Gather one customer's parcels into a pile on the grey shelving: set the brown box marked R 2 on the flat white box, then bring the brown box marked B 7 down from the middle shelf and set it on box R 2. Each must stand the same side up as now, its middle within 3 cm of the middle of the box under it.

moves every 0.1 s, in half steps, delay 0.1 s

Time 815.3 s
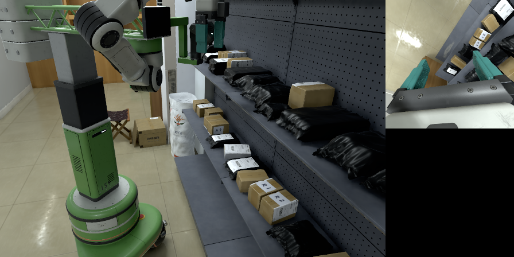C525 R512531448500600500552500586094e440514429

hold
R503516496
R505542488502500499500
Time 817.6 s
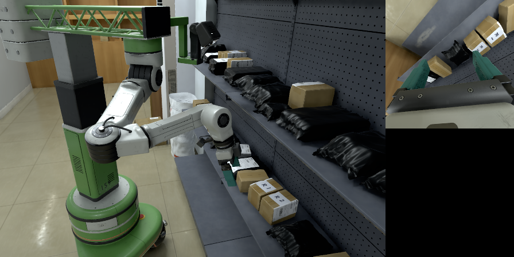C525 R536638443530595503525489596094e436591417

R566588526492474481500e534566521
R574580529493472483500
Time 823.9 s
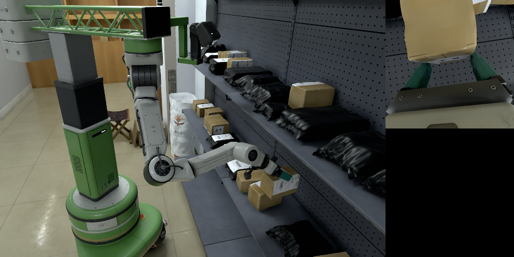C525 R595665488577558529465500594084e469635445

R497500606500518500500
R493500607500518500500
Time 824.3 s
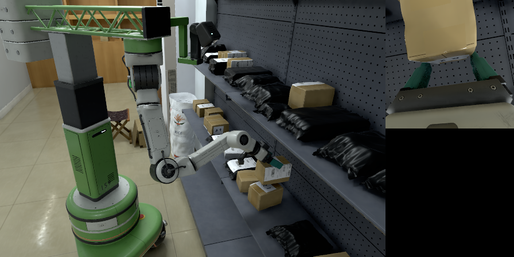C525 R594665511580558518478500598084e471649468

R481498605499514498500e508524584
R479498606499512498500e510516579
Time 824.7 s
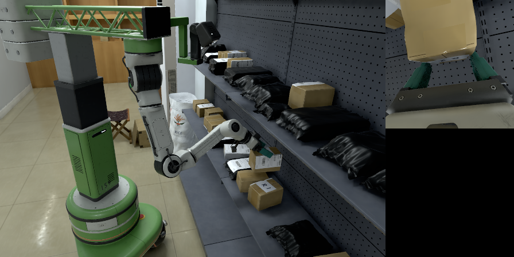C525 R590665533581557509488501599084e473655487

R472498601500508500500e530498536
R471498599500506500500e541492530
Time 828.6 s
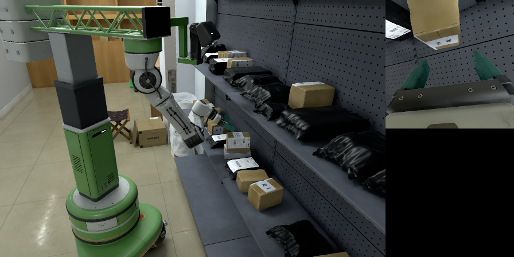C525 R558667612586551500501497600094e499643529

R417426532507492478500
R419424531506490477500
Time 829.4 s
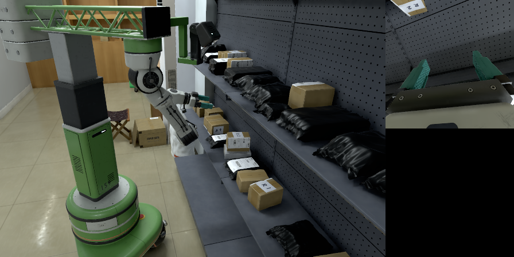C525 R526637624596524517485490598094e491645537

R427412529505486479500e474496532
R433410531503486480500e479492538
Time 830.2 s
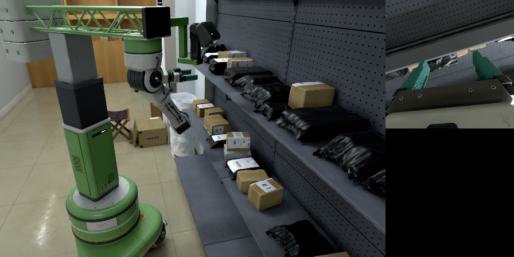C525 R501594640593502536464493593094e483638556

R531408547494504505500e501434572
R547416547494506510500e495434568
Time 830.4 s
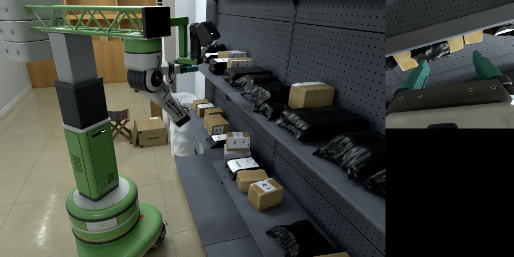C525 R503584645593504536465495593094e482632564

R559426548492508515500
R570434547492510520500
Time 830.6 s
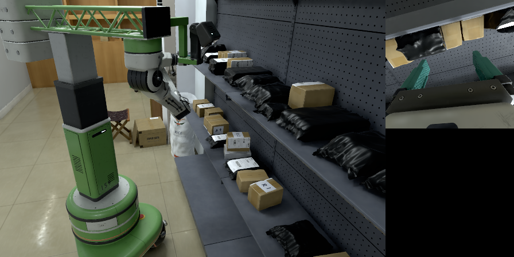C525 R508576650594509533467496594094e482625571

R579442547493510522500
R585450546492510523500
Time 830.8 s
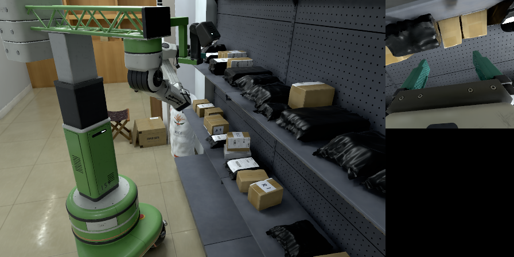C525 R516569655594517529471497596094e483616578

R590458543492508524500
R591464540492506527500
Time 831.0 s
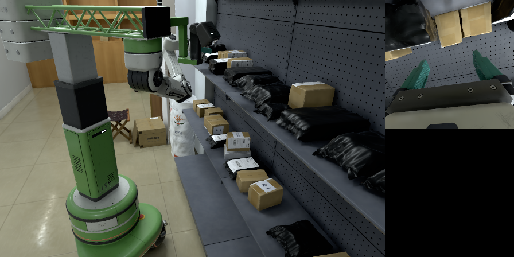C525 R525564660594525524475498597094e484606583

R589472537492504527500
R582480531491502525500
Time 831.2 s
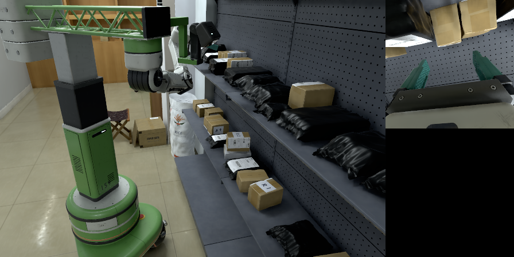C525 R535560664591535521478498597094e485596587

R566488522492498520500
R545494512496496514500
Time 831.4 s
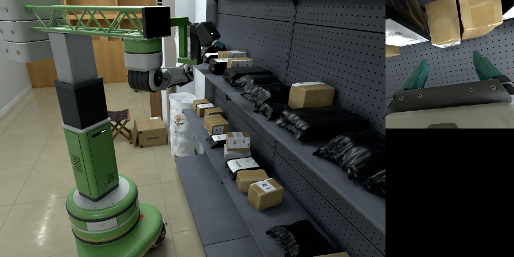C525 R543558667588544519479499598094e486586590

R525500505497498508500
hold
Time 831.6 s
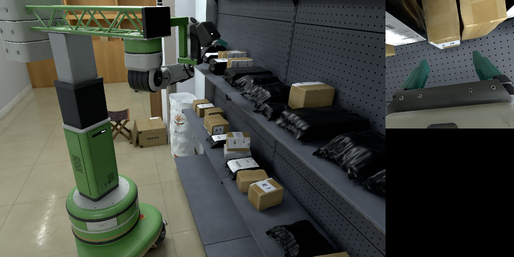C525 R546558668586547520477500597094e487581591

hold
hold
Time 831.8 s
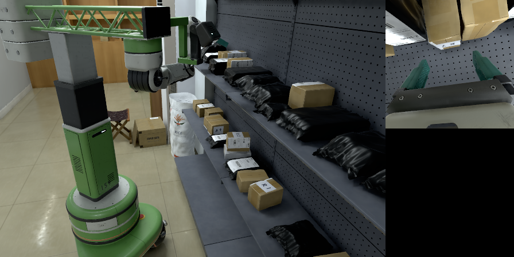C525 R547558668585549520477500597094e487580591

R520504503501498497500
R542508507500498496500
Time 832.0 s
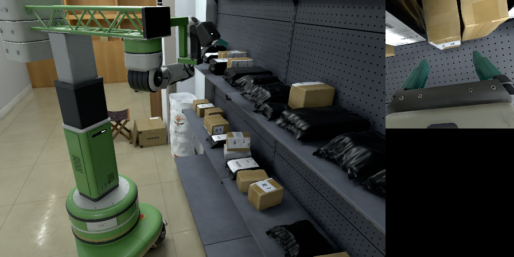C525 R547558668585549520477500597094e487580591

R557516509500500496500
R557518510503500496500
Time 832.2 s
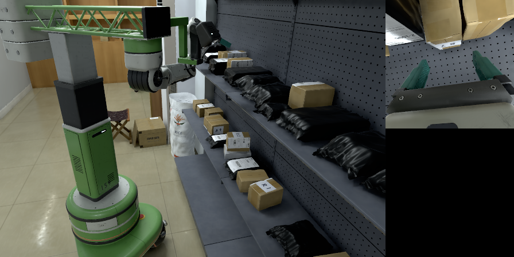C525 R553559669586547520477501597094e489580590

R553524511
R548526509501498497500
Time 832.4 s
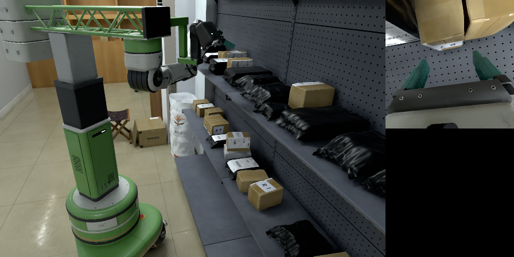C525 R558561670586546521477500597094e490579589

R533526507
R521522505
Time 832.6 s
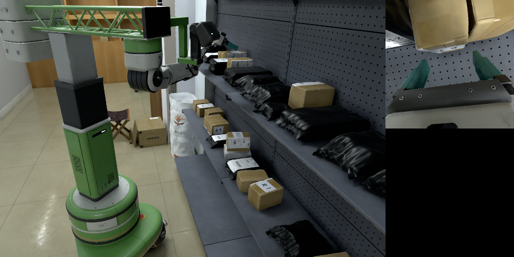C525 R564564671587545521476500597094e492578589

R511518503
R507514501500500500477
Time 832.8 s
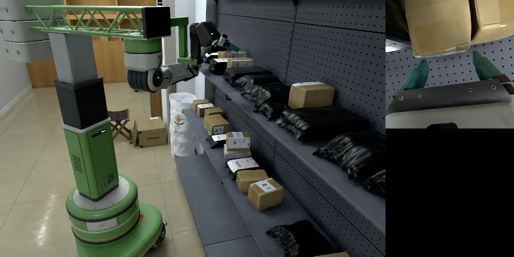C525 R566567672587545521476500597094e493579588

R503512501
R500506500
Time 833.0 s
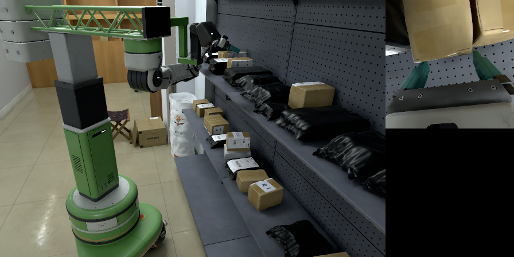C525 R566568672587545521476500597094e493579588

R500502500
hold
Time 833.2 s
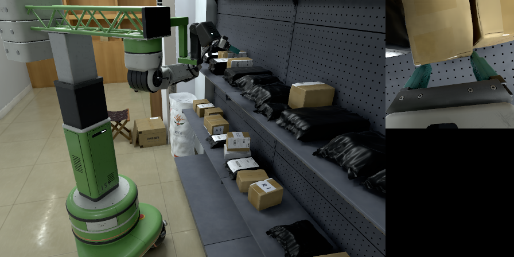C525 R566569672587545521476500597080e493580588

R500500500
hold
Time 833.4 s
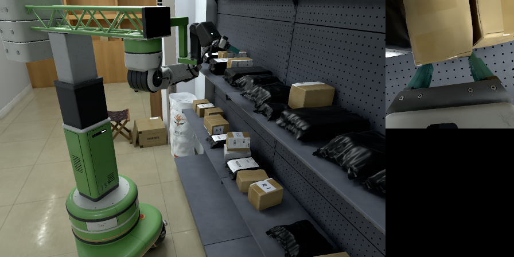C525 R566569672587545521476500597076e493580588

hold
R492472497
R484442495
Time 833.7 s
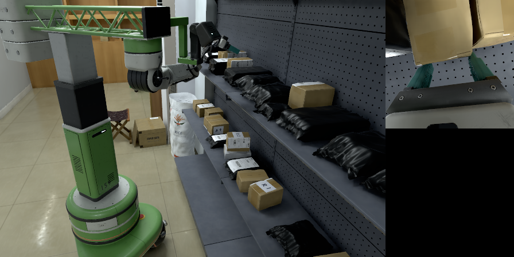C525 R566569672587545521476500597076e493580588

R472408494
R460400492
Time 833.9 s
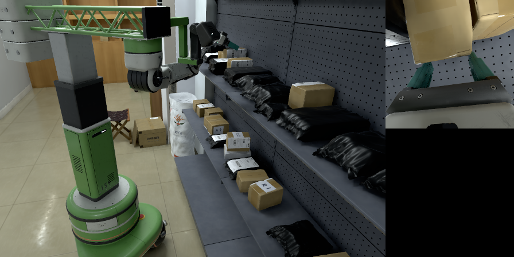C525 R564561671587545521476500597077e492577589

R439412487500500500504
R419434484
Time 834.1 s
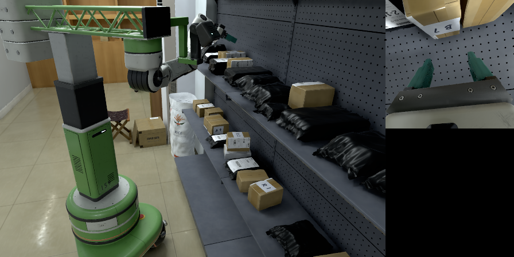C525 R559551670586545522476500597071e491571590

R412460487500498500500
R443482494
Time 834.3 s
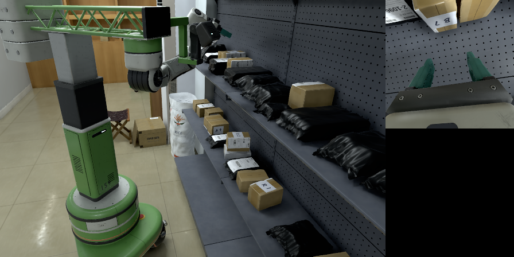C525 R553546669586545522475500597071e488570591

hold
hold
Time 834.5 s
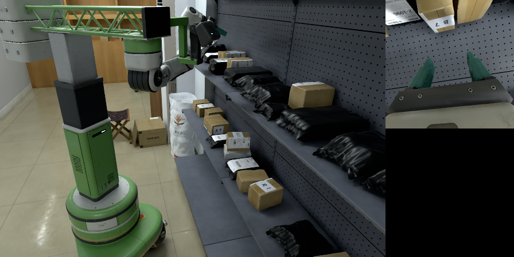C525 R545543668586545523474500597071e486571592

hold
R516516501500500500523
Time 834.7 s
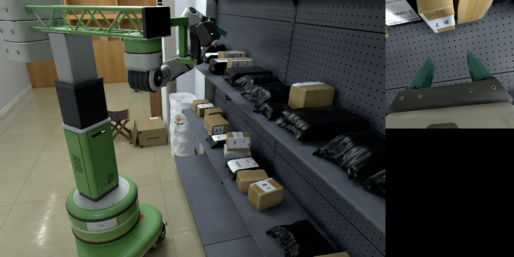C525 R546543668586545523475500597071e486571592

R535534502
R547548503
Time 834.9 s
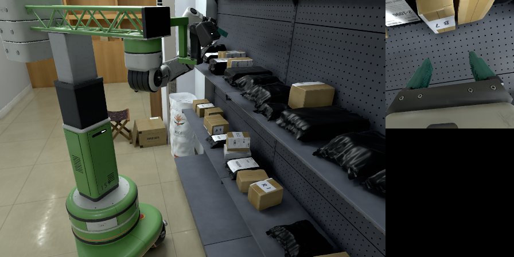C525 R548545668586545523475500597084e487571592

R548550504500498500500
R548552504
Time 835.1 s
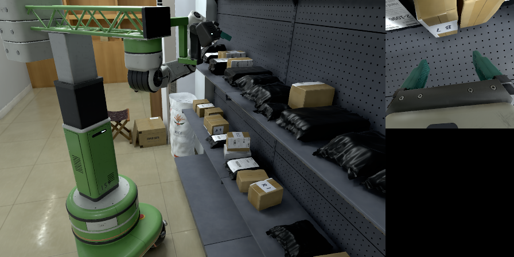C525 R553551669586545523475500597094e489574591

R543554504
R536552504
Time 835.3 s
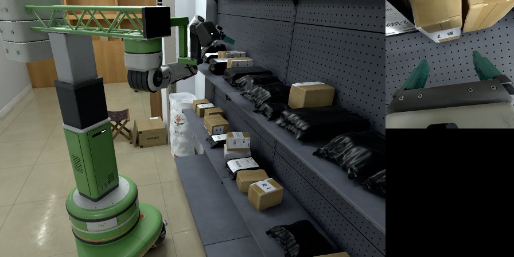C525 R557555669586545523474500597094e491577589

R527548504
R518538504
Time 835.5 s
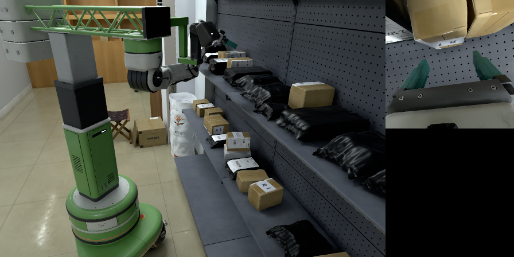C525 R561561670586545523474500597094e492579588

R511526503
R505518502
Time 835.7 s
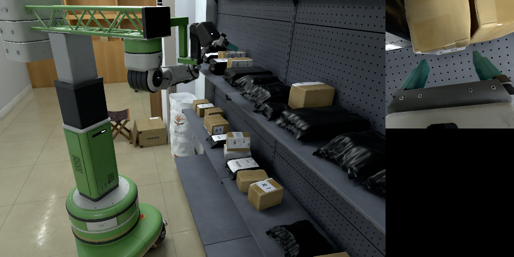C525 R563566670586545523474500597094e493582588

R503514501500500500477
R502510499
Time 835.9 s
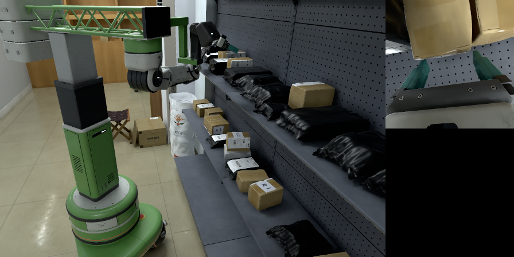C525 R564568671586545523474500597094e493583587

R500508500
hold
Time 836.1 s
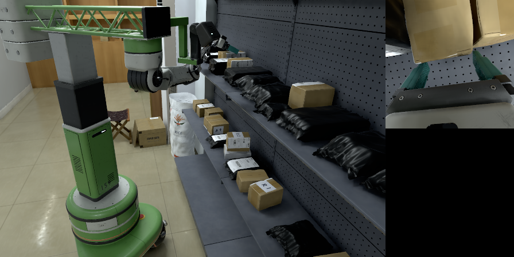C525 R564569670586545523474500597094e493583587

hold
R499500498
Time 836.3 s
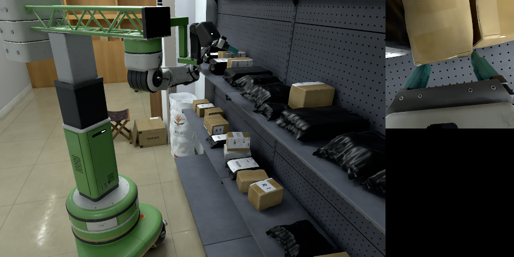C525 R564569671586545523474500597083e493584587

hold
hold
